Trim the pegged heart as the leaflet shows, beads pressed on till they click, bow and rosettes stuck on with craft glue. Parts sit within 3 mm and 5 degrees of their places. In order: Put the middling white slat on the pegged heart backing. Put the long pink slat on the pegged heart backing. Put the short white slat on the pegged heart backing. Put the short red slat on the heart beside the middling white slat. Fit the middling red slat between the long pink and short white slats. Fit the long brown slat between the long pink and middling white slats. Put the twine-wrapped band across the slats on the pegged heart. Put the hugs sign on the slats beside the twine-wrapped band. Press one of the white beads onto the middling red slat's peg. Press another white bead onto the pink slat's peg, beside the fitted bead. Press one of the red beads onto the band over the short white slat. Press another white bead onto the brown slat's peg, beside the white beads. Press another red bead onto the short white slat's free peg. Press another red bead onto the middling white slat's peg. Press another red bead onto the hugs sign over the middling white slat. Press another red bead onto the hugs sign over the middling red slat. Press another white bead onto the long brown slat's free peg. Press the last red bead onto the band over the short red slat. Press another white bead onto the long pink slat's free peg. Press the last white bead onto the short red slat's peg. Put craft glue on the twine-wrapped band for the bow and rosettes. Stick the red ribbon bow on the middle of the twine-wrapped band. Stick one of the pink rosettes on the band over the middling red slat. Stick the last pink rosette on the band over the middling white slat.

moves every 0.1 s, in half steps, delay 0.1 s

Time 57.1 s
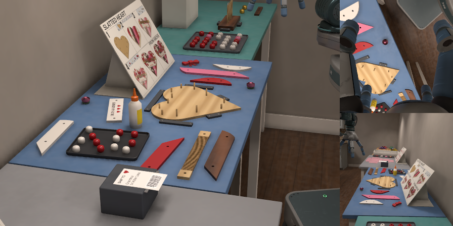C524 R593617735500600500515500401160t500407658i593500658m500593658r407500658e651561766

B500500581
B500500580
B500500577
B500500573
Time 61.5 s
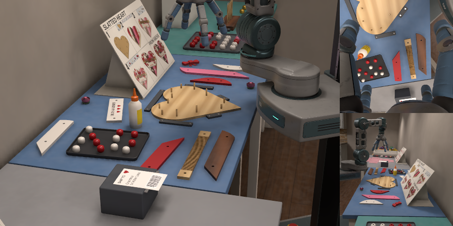C524 R517617661500600500527500404160t500407658i593500658m500593658r407500658e571561696

B520498422
B519498423
B518498426
B518499431
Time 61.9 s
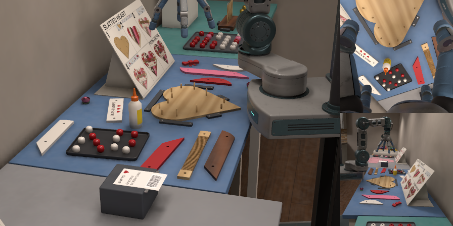C524 R509617683500600500503500400160t500407658i593500658m500593658r407500658e570561704

B517499436
B515499441
B512499447
B510499456
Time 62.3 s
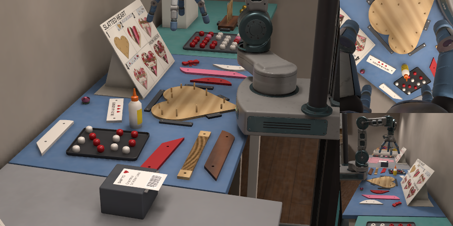C524 R506617701500600500484500401160t500407658i593500658m500593658r407500658e570561711

R501498498 B509499465
B507499474
R499500497 B504499483
hold
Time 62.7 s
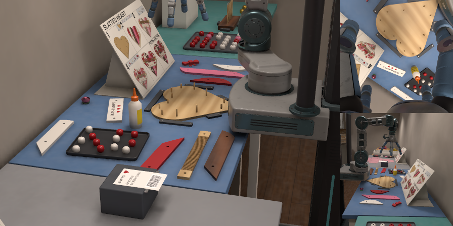C524 R506617711500600500474500403160t500407658i593500658m500593658r407500658e571561714

hold
hold
hold
R493502497500504500500t500504500i496500500m500496500r504500500e501502477 B500500500
